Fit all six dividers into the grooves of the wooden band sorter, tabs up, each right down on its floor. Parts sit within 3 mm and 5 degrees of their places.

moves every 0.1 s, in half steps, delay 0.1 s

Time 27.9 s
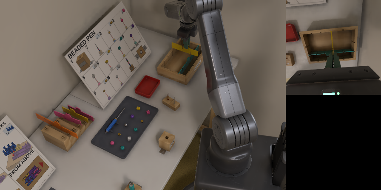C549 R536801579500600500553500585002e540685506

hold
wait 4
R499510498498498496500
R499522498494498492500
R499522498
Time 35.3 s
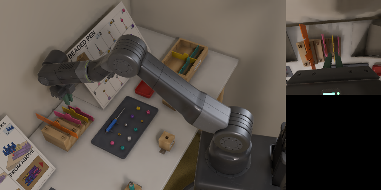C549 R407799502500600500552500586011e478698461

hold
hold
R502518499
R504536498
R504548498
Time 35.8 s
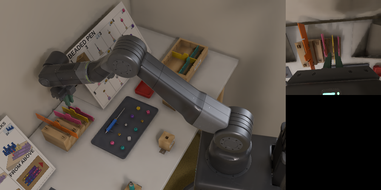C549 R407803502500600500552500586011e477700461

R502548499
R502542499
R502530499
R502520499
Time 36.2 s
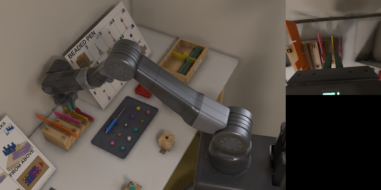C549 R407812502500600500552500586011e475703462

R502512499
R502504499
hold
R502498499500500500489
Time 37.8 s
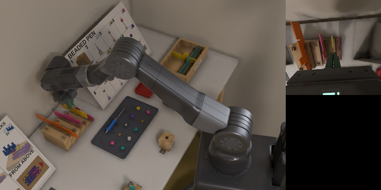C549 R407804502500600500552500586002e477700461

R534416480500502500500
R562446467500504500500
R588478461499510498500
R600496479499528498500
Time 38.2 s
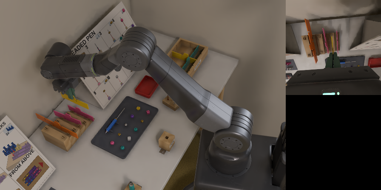C549 R415787498499600500553500585002e487686457

R605500506500548500500
R604502529500562500500
R598502544500570500500
R591502552499574498500
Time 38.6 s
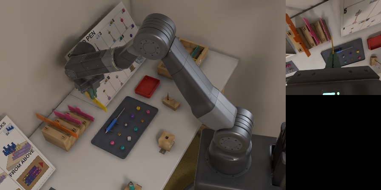C549 R438787498499600500578500562002e501675456

R588502555499576498500
R584502557502574499500
R583502558502574499500
R581500559500576500500
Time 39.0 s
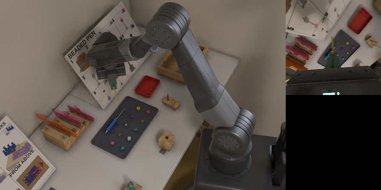C549 R457788511500600500600500509002e510671461

R581502559500576500500
R581502559502574499500
R581502559502574499500
R581500559502574499500
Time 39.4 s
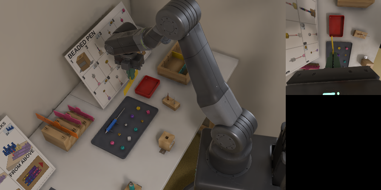C549 R475788524500600500588500452002e518669468

R583500558500574500500
R582500556500574500500
R580502557502576499500
R580502557502576499500
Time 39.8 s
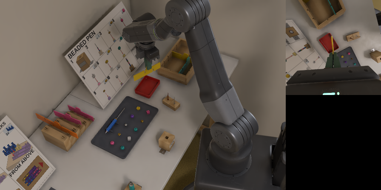C549 R493789538499600499547500412002e525669475

R581502559502574499500
R581502559502574499500
R579504556500574500500
R573518552500568500500
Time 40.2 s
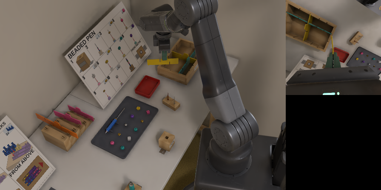C549 R511790551500600500491500400002e531671483

R564536545501558497500
R540550529501538497500
R517552511502518499500
R505530502
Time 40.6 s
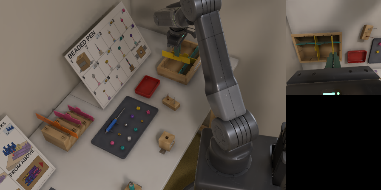C549 R524797561500600500450500414002e535676493

R502508499
hold
R501498497
hold
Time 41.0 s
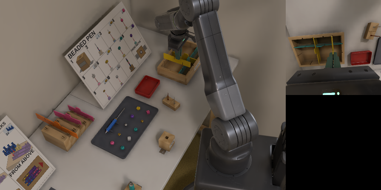C549 R525801562501600500448501415002e534678496

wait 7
R499512498496500497500
R499524498495500494500
R497522499
R499514498
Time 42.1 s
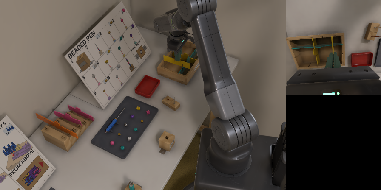C549 R525805562503600498448500415002e533681498

R501510497
R502508499
R499506498499500498500
R497502499
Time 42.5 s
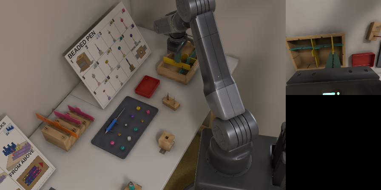C549 R525807562503600498447500415002e532682499

R499502498
R499508498502500504500
R501512497503500505500
R501514497503500505500
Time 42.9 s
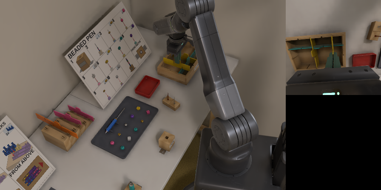C549 R525809562502600499447500415002e532683500

R501514497502500504500
R501516497502500504500
R501518497
R501518497
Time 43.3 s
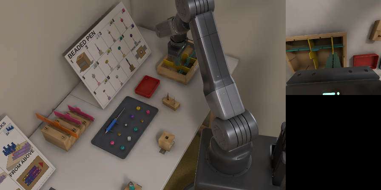C549 R525813562500600500447500415002e532684502

R499516498
R501512497
R501506497
hold
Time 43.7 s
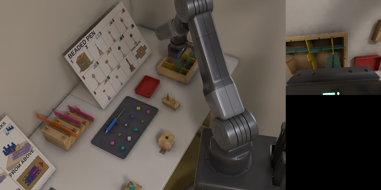C549 R525815562500600500447500415002e531685503

hold
R501504497500500500515
R501504497500500500509
hold
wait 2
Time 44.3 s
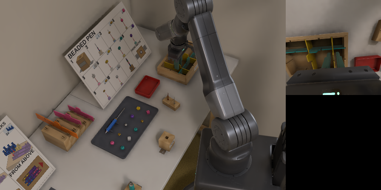C549 R525816562500600500447500415017e531686503

hold
hold
hold
R499474498
R499446498
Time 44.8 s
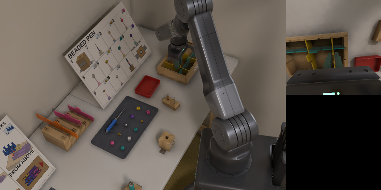C549 R525816562500600500447500415011e531686503

R496420493500496500500
R487408489500490500500
R467416477500476500500
R445436464500462500500
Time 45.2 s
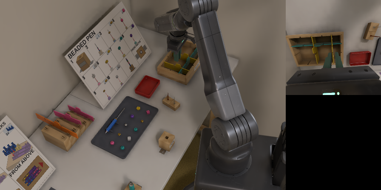C549 R522798560500600501453500412011e534675491

R426464451500450500500
R417488445499442498500
R413498442500438500500
R413500442498438501500
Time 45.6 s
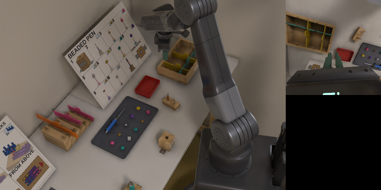C549 R505791550500600501491501400011e527672482

R413498442498438501500
R413498442500440500500
R413498442500440500500
R413500442498438501500
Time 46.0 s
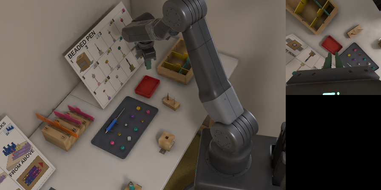C549 R488791538500600500533500406011e521672477

R413500442499438503500
R415498441501440502500
R416498443500440500500
R414498444498440501500
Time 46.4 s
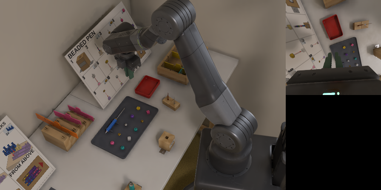C549 R468791526500600501573500431011e512673470

R415498441498440501500
R415498441500440500500
R413498442501440502500
R414500444499438503500
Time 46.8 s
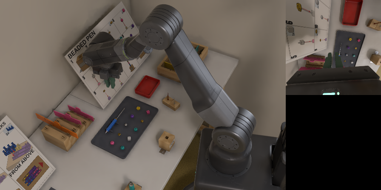C549 R449791513501600500596500472011e503676464

R416498443498438501500
R416498443500440500500
R413498442500440500500
R413500442500440500500
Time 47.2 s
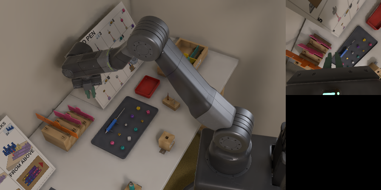C549 R429791500500600500598500520011e494681458

R414500444499440503500
R417498445499440503500
R417500445500440500500
R422508446500444500500
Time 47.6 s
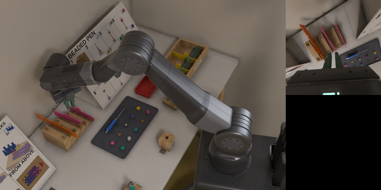C549 R407791486500600500575500567011e480692451

R444522462498458501500
R466530479499476503500
R486522491501490502500
R498506496
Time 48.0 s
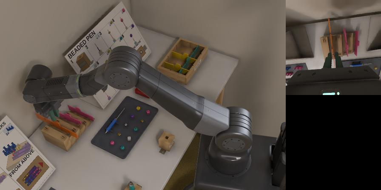C549 R396796479500600500554500584011e475699448

hold
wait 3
R503498501
hold
R501498502
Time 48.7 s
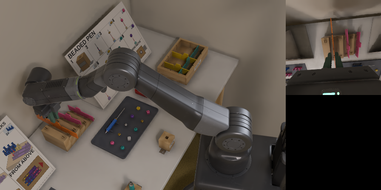C549 R395797479500600500553500584011e474699448

hold
hold
hold
R503512501
R503524501
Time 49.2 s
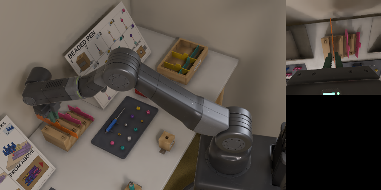C549 R395797479500600500554500584011e474699448

R503530501
R502528499
R502522499
R502512499
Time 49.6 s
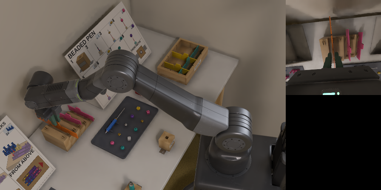C549 R395803479500600500554500584011e472702448

R503504501
hold
R502498499500500500489
R502498499
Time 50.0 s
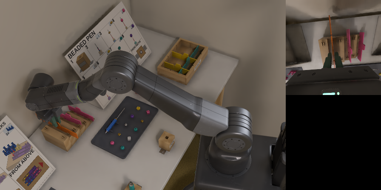C549 R395805479500600500554500584011e472703449

hold
hold
hold
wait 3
R502474499
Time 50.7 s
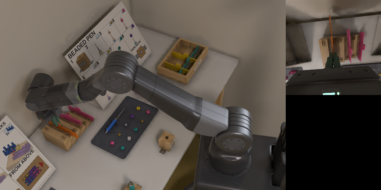C549 R395805479500600500553500585002e472703449

R504448498
R516426492
R533422481
R561444466
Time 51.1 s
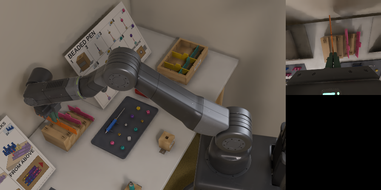C549 R398793478499600500554500584002e478694447

R585474455499502498500
R600492467499506498500
R604498488500512500500
R604498513500520500500
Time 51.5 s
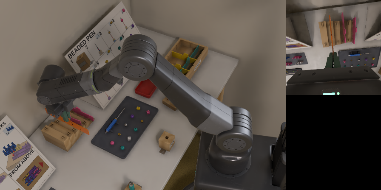C549 R414788471500600500555500583002e489682443

R602498535499524498500
R594498550499526498500
R590498559500528500500
R586498568500530500500
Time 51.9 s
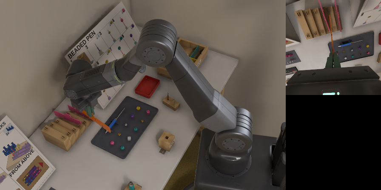C549 R436788478500600500569500573002e502672446

R581498573500530500500
R576500575502530499500
R573498579502532499500
R573498579501532497500
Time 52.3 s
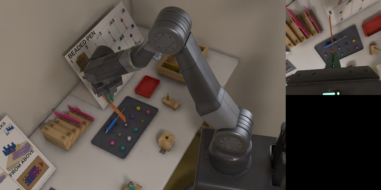C549 R454788494499600500584501555002e511668453

R573498579500530500500
R573498579500530500500
R573498579502532499500
R571498580502532499500
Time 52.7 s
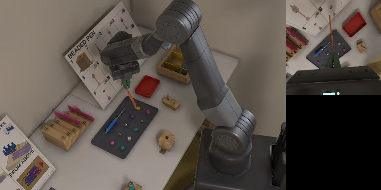C549 R470788512499600499595501533002e517667461

R572498577502530499500
R572498577502530499500
R572498577502530499500
R571500580500530500500
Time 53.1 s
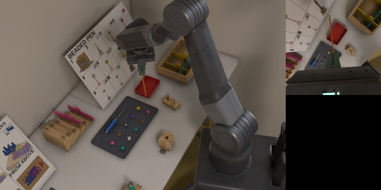C549 R486788529499600500600501509002e523668470

R571500580500532500500
R571498578502532499500
R572498577502530499500
R572498577502530499500
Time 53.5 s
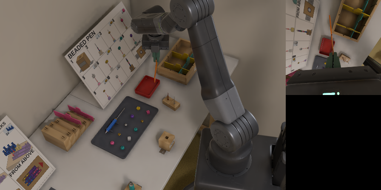C549 R502788548499600500599501485002e528671481

R572498577502530499500
R571500578500530500500
R569506575500530500500
R559526564502526499500
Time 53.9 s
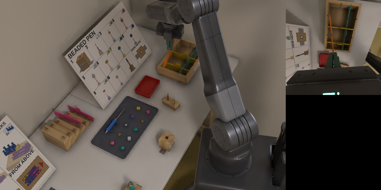C549 R518788566499600500593500462002e534676492

R546546548502520499500
R526558527502512499500
R512554510
R504532500
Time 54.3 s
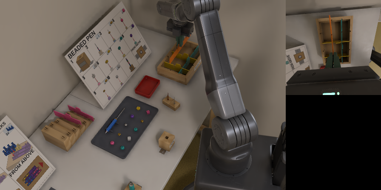C549 R528797577500600500585500448002e536683503

R501508497500500500500
R499498498
hold
hold
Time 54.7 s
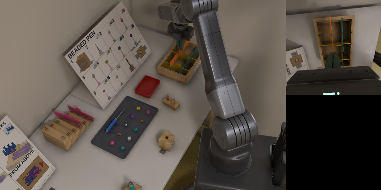C549 R528802577500600500585500448002e536685505

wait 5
R500498496
hold
hold
hold
hold
